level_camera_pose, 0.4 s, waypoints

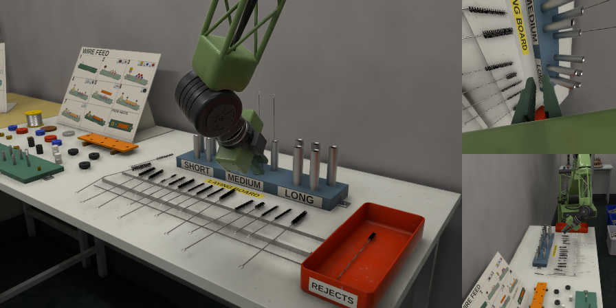R 62 328 839, 42 70 58, 32 -71 63, 14. Base. Camera 1206, 0 33 94, 100 1 0
R516582460542570558532429563014 B500500500

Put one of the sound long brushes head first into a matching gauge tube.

R520588441542571557460458581014
